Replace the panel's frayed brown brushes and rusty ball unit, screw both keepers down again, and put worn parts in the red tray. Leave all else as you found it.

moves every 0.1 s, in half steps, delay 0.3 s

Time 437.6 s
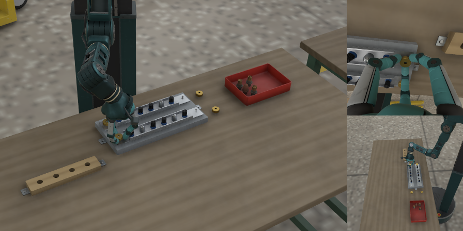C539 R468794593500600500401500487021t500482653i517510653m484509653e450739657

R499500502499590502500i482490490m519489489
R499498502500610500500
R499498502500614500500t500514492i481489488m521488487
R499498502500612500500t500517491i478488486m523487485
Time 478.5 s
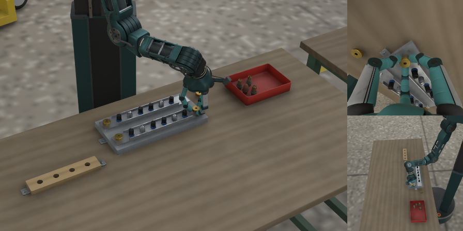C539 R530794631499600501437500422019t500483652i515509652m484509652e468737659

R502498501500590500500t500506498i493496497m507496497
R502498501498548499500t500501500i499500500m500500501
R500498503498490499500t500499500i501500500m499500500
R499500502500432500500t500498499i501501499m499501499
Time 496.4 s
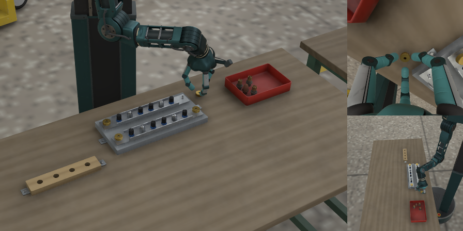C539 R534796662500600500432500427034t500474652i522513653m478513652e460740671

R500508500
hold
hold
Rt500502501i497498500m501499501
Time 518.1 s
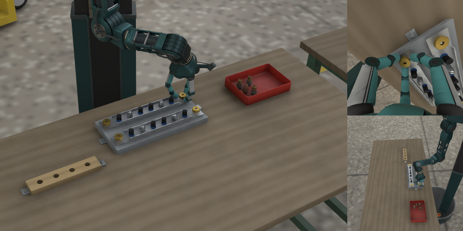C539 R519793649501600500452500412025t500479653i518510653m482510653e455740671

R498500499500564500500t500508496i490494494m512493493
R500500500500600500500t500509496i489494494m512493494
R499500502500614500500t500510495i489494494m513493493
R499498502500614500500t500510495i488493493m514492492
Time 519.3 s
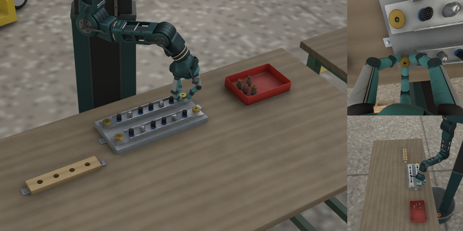C539 R519793649500600500400500509022t500480652i516509652m483510653e441740678

R501500498500384500500
R501500498500390500500t500502500i498499500m502499500
R502500501503426500500t500504500i496498500m505497500
R500500500502468501500
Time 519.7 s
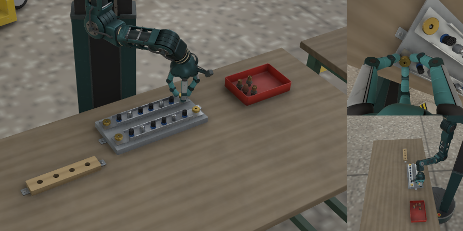C539 R519793649500600499422500438027t500478652i518511652m481511653e449741675

Rt500504500i496498500m502499500
R500500500500506500500t500499500i499499499m502499499
R500500500500544500500t500504498i493496497m508495496
R500500500500586500500t500508496i488493494m513492493
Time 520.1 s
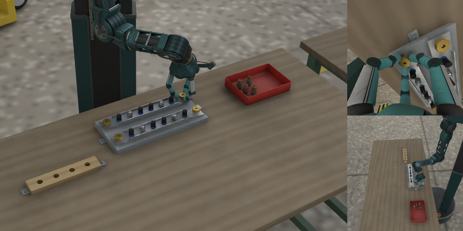C539 R519793649500600500456500410022t500481652i517510653m483510653e456740670

R500500500500610500500t500509496i487493494m514492493
R499500502500616500500t500510496i487493493m515491492
R499500502500612500500t500511495i486492492m516491491
R502500501498606499500
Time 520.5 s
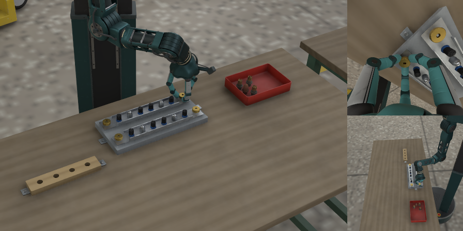C539 R519793648500600500424500435019t500482652i515509652m484509653e452741672

R502498501498576499500t500505498i494496497m507496497
Rt500499500i501500500m499500500
R502500501500478500500m499501500
R502500501500430500500t500498500i501501500m498501500
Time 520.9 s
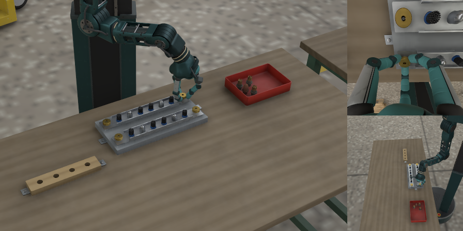C539 R519794649499600500400499507019t500482652i515509652m485509652e443740678

R500500500500402500500t500498500i501501500m498501500
R501500498500390500500t500497500i502501500m497502500
R501500498500384500500
R501500498501384498500t500499500i502501500m497501500
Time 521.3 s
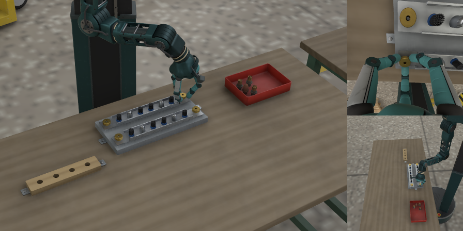C539 R519793649500600500402500483023t500479652i517510653m483510653e443740678

R501500498501410498500t500504500i496497500m505497500
R501500498500456500500m505497500
Rt500504501
R500498500500498500500t500499500i499499499m502499499
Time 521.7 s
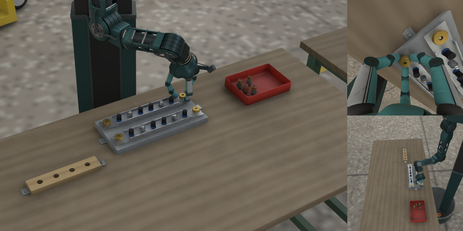C539 R519793649501600500445500417028t500477652i519511653m480511653e453741672

R500500500500524500500t500504498i493496496m508495496
R500500500500568500500t500509496i487493493m514492493
R500500500500602500500t500507497i490494495m510494495
R499498502500614500500t500507497i490494495m512493494
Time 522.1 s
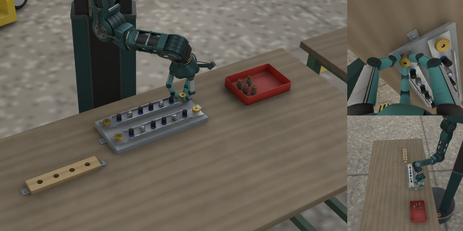C539 R519793649500600500454500411022t500480653i516509653m483510653e456740670

R499498502500612500500t500508496i488493494m513492493
R499500502500606500500t500510496i487492493m515491492
R500500500500590500500t500507497i490495495m510494495
R500498500498552499500t500501499i498499499m502499499
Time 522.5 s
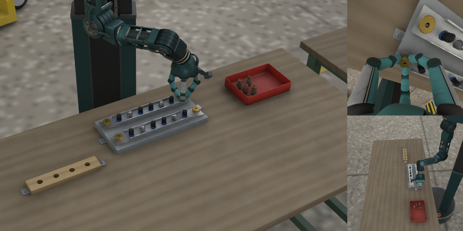C539 R519793649500600500407500464019t500481652i515509652m484509653e448741675

R500498500498504499500t500499500i501500500m499500500
R499500502500452500500t500498500i501501500m499501500
R500500500500414500500t500498500i502501500m498501500
R500500500500392500500t500497500i502501500m498501500
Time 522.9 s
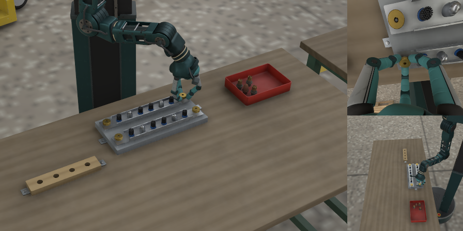C539 R519793649500600500401500514021t500481652i515509652m484510653e442740678

R503500500500386500500i503501500m498501500
R503500500500384500500t500499500m498501500
R501500498501392498500t500502500i497498500m504498499
R500500500503430500500t500504500m505497499
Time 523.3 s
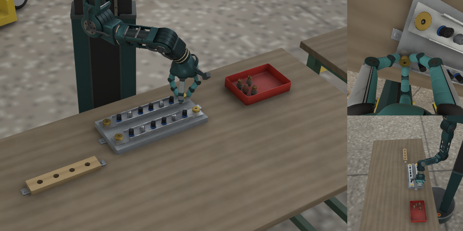C539 R519793649500600500412500453026t500478652i518510653m482511653e446741676

R500500500502472501500i496497500
Rt500504501i499500500m500500499
Rt500504500m500500499
R500500500t500500499i498499499m501499499
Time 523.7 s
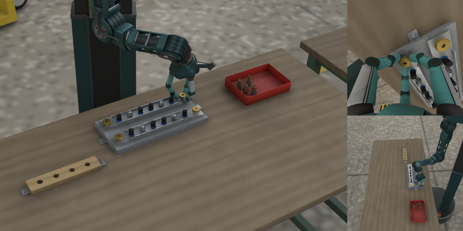C539 R519794649500600500455501411023t500480652i517510653m483510653e456740670

Rt500504498i491495496m508495497
R498500499500508500500t500509495i485492492m514492493
R498500499500546500500t500513494i482490490m518490491
R500500500499588502500t500510495i485492492m514492493
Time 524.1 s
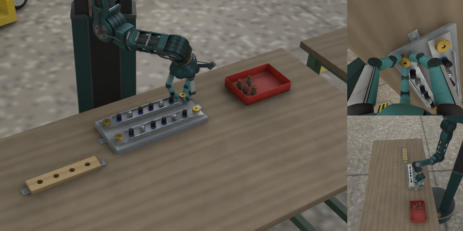C539 R519793649500600500456500410022t500481652i517510653m483510652e457740670

R499498502499610502500t500508497i488494495m511494495
R499498502498614499500t500509496i488493494m512493494
R499500502498612499500t500510495i486492492m514492493
R502500501498604499500t500510496i487492493m513493494
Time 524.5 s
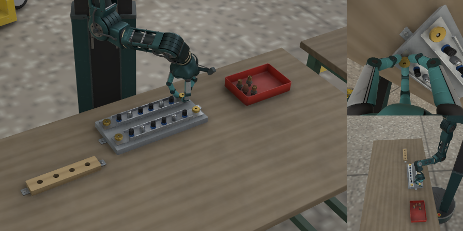C539 R519794648499600500423499436019t500482652i515509652m484509652e452741672

R502498501500572497500t500504499i494497498m505497498
Rt500499500i501500500m499500500
R502500501500474500500t500498500i501501500
R500502500499426502500t500498500i501501500m499501500
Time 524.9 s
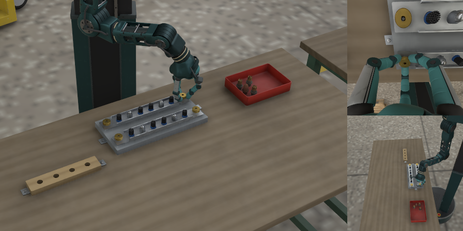C539 R519794649499600500400499507019t500482652i515509652m484509652e443740678

R501500498499398502500t500498500i501501500m498501500
R500500500500388500500t500497500i502501500m497502500
R501500498501386498500
R501500498501386498500t500501500i500500499m501500500
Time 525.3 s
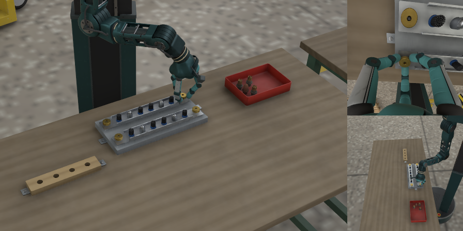C539 R519794649500600500402500480024t500479652i517510653m483510652e443740678

R501498498500414500500t500505500i494497499m504498500
R500500500502458501500
Rt500505500m504497500
Rt500503499i497498498m504497498
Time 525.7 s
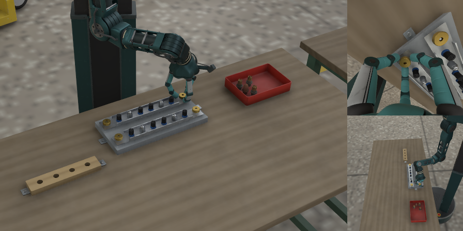C539 R519793649501600500447500415026t500478652i518510653m481511652e453741672

R500500500500530500500t500507496i491495494m511494494
R500502500499574502500t500512493i484491490m516491490
R498500499499604502500t500512494m516491491
R498498499500614500500
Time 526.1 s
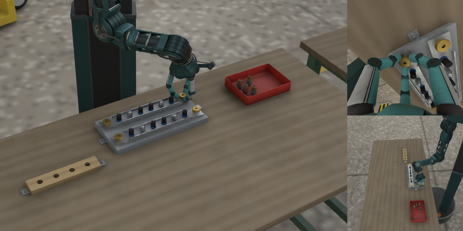C539 R519793649500600500454500411021t500481653i516509653m483510653e457740670

R499498502498612499500
R499498502498606499500
R500498500498586499500t500507497i491495495m509495495
R500498500498550499500t500501499i498499499m502499499
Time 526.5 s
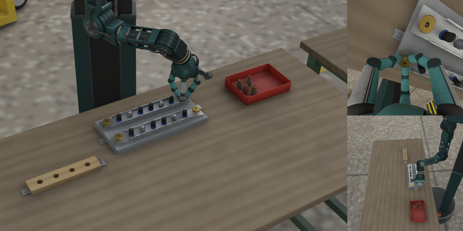C539 R519794649499600501406499465019t500482652i515508652m484509652e448741675

R500498500498502499500t500499500i501500500m499500500
R499500502500448500500t500499500i501501500m499501500
R500500500500410500500t500498500i501501500m498501500
R501500498500392500500t500498500i502501500m498501500
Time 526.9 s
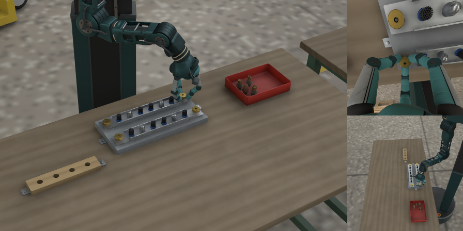C539 R519794649500600500401500514021t500481652i515509652m484509652e442740678

R501500498500386500500t500498500
R501500498501384498500t500499500i501501499
R501500498501396498500t500503500i498499500m503498500
R501498498500434500500t500504500i497498500m504498500
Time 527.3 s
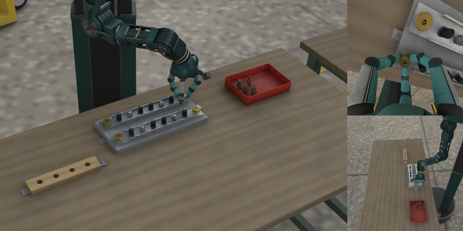C539 R519794649500600500412500452026t500478652i518510652m482511652e447741676

R500500500m504498500
Rt500504501i497498501m499500500
R500500500502512501500t500503499i496498498m505497497
R500500500502552501500t500507496i490494494m511494494
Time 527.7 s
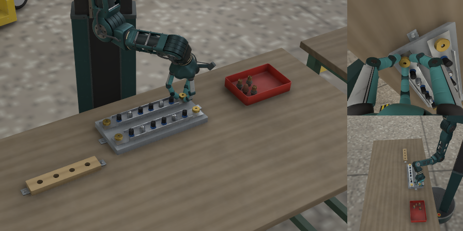C539 R519793649500600500455500411022t500481652i517510652m483510653e456740670

R500502500500592500500t500508495i489494493m513493493
R499500502500612500500m512493494
R499498502498614499500t500508496i489494494m513493493
R499498502498610499500t500510496i487493494m514492493
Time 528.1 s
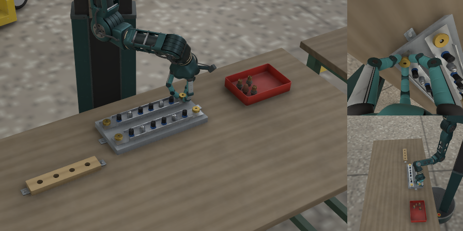C539 R519794649500600501435500424020t500482652i515509652m484509652e455740671

R500498500498600499500t500510496i488493494
R502498501500568500500t500504499i495497498m505497498
R502498501500526500500t500499500i501500500m499500500
R500500500500470500500i501501500m499501500
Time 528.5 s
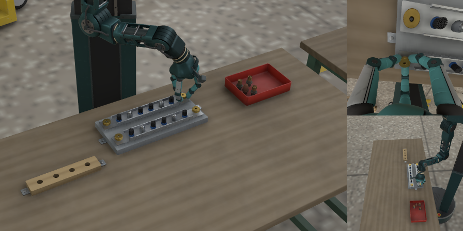C539 R519794649500600501400500494019t500482652i515509651m485509652e444740677

R500500500498424499500t500498499i501501499m498501499
R500500500500398500500t500498499i502501499
R502500501500388500500m498501500
R501500498500386500500t500499500
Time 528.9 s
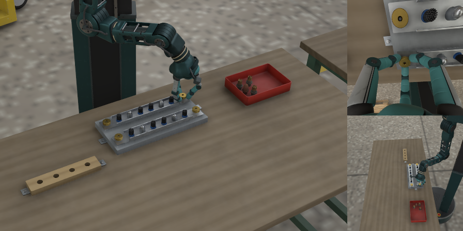C539 R519794649500600500400500498023t500480652i517510652m483510652e442740678

R501500498500386500500t500498501i502501501m498501501
R501500498501414498500t500502501i498499501m503499501
R501498498503458500500t500503501
R500500500t500504500m504498500
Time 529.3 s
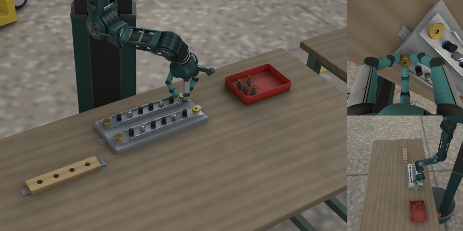C539 R519794649500600500432500427026t500478651i518511651m481511652e451741674

Rt500505500i496498500m501500500
R500500500499530502500t500500499
R498500499499574502500t500501500i499500500m502499499
R498500499500604500500t500506497i494496497m509495496
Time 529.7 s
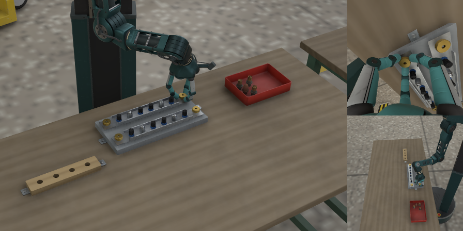C539 R519794649500600501455501410023t500480653i517510652m483510653e457740670

R497500500500614500500t500512495i488493493m515491492
R499500502498612499500t500513494i484491491m517490491
R499500502498608499500t500513494
R500498503498588499500t500508496i491495495m510494495
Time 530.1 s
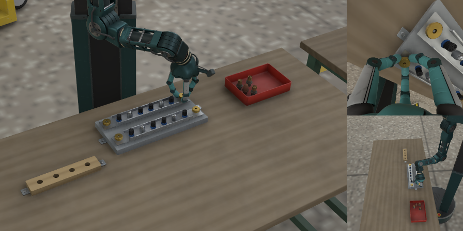C539 R519794648499600501416500446020t500482652i515509652m484509652e451741674

R502498501498550499500t500501500i499499500m501499500
R502498501498502499500t500499500i501501500m499501500
R502500501500450500500t500498500i501501500m498501500
R500500500500412500500t500498500i502501500
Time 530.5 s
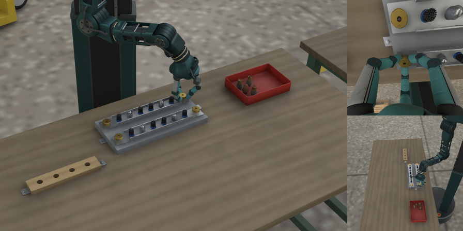C539 R519794649500600500401499511019t500482652i515509652m485509652e442740678

R500500500500392500500t500498500i502501500m498501500
R501500498500386500500t500497500i502501500m497502500
R501500498501384498500t500498500i502501500
R501500498501394498500t500504500i497498500m503498500
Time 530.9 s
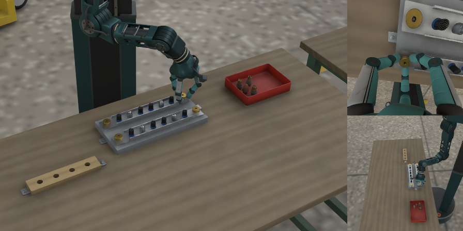C539 R519794649500600500404500471024t500479653i517510652m483510652e444740677

R501500498500434500500i496498500
R500500500t500505500m504498500
Rt500501500i499500500m501499500
R500500500500500500500t500505497i493496496m508496496
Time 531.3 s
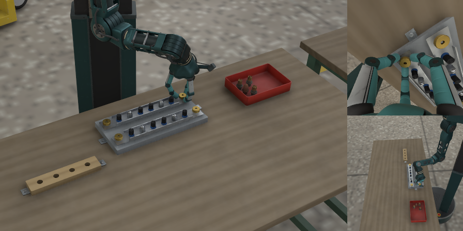C539 R519794649501600500452500413025t500479653i518510653m482510652e455740671

Rt500510495i487493493m513492493
Rt500509496i488493494m512493494
R500498500500510500500
R500498500500552500500
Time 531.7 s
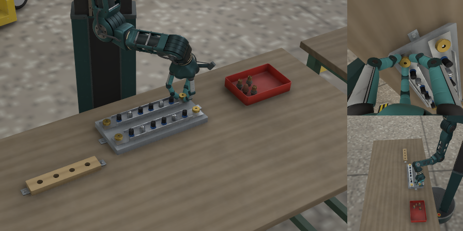C539 R519794649500600500455500410020t500482652i516509652m483510652e456740670

R498500499500592500500
R498498499500612500500
R500498500500614500500t500509496i488493494m512493494
R500500500500608500500t500511495i486492492m514492492
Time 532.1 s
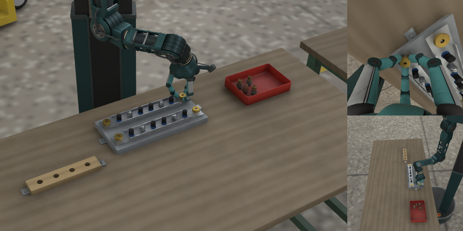C539 R519794649500600500435500424019t500482652i515509652m484509652e454740671

R498500499498600499500t500510495i487492493m513493493
R500498500498568499500t500504498i494497497m506497497
Rt500499500i501500500m499500500
R500500500500474500500t500498500i501501500
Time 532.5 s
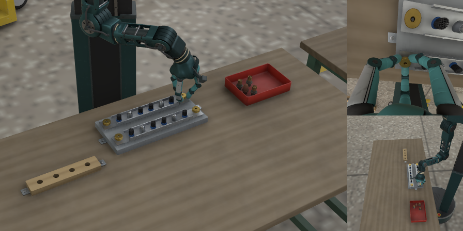C539 R519794649499600501400499493019t500482652i515509652m484509652e444740677

R498500499500426500500t500498500i501501500m498501500
R498500499500398500500t500498500i502501500m498501500
R500500500500388500500t500497500i503502500m497502500
R503500500500386500500m498501500
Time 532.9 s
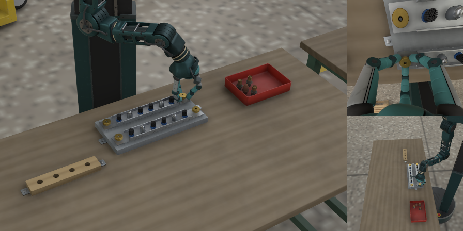C539 R519794649500600500400500499023t500480652i517510652m483510652e442740678

R503500500500386500500t500500501i500500501m501500500
R501498498503414500500t500504500i496498500m504498500
R500498500503458500500t500505500
Rt500506499i495497499m504498500
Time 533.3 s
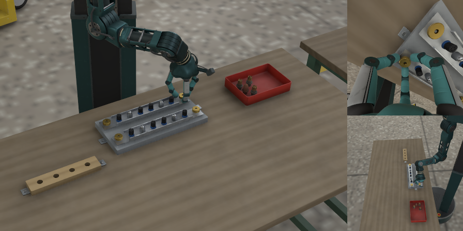C539 R519794649500600499431500428029t500477652i519511652m480511652e451741674

Rt500501499i498499499m501499499
R498500499499530502500t500505497i492496496m508496496
R498502499499574502500t500509496i487492493m513493493
R499500502500604500500i489493494m511494494
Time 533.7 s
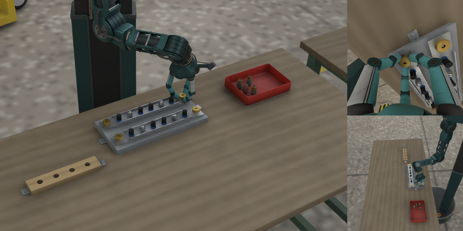C539 R519794649501600501455501411022t500481653i517510653m483510653e456740670

R499500502500614500500t500509496i488493494m512493494
R499500502500612500500t500510496i486492493m514492493
R499500502498606499500t500511495i485491492m515491492
R499500502498586499500t500507497i491495495m509495495
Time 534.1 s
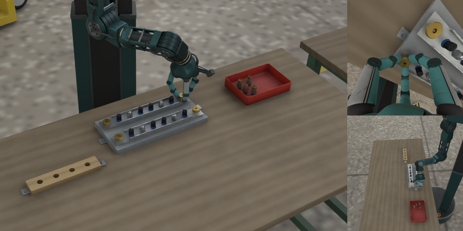C539 R519794649500600500415500447019t500482652i515509652m484509652e450741674

R500498503498548499500t500501499i498499499m501499499
R502500501500500500500t500499500i501500500m499501500
R500500500500446500500t500498500i501501500m499501500
R500500500500410500500t500498500i501501500m498501500
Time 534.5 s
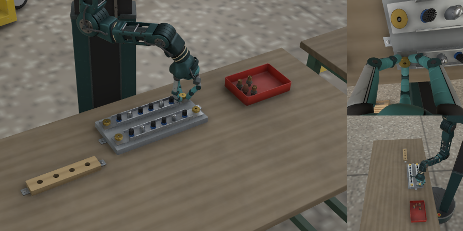C539 R519794649500600501401500512019t500482652i515509652m484509652e442740678

R500500500500392500500t500498500i502501500m498501500
R500500500500386500500t500498500i502501500m498501500
R501500498500384500500
R501500498501396498500t500503500i497498500m502499500
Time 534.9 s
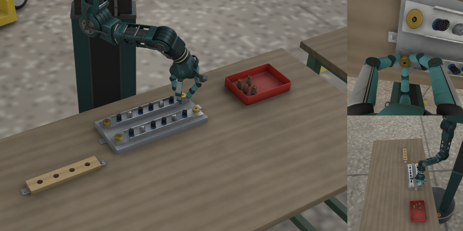C539 R519794649500600500404500471024t500479652i517510652m482510652e444740677

R501498498501436498500t500505500i496498500m503498500
R500500500500474500500m503498501
R500500500i499499500m499500500
R500500500499512502500t500504498i494496497m506497497
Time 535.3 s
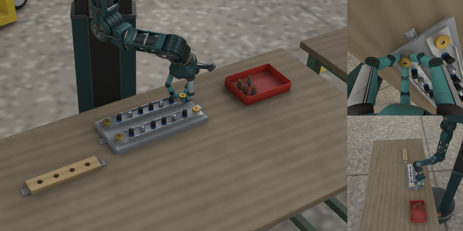C539 R519794649501600500452501412024t500479652i517510652m482510652e455740671

R498500499502554501500t500509495i488493493m512493493
R498500499502594501500t500510495i486492492m514492493
R498500499500612500500t500508496i489494494m510494495
R500498500497614500500t500509496i488493494m511494494
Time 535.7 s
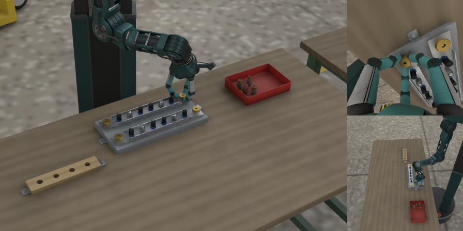C539 R519794649500600500450500413021t500482652i516509652m483510652e456740670

R500498500498608499500t500510496i486492493m513493494
R500500500498600499500i487493493m512493494
R500498500498570499500t500504498i494497497m505497497
R500498500498528499500t500499500i501500500m499500500
